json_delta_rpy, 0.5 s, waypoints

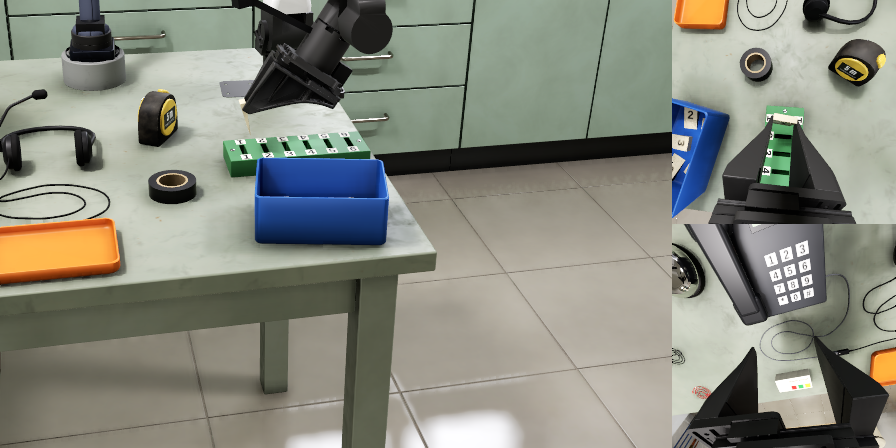R 399 -294 118, -5 -3 -100, 0 100 -3, 75. L 340 218 92, 13 -55 -82, -98 2 -17, 27. Camera 1652 83 638, -86 17 -48, 18 98 4

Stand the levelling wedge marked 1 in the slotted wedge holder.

{"right": {"position": {"x": 0.0, "y": 0.1, "z": 0.0}}, "left": {"position": {"x": -1.3, "y": -5.2, "z": -16.1}, "rotation": {"roll": -6.1, "pitch": 3.8, "yaw": 3.6}, "grip": 0.31}}
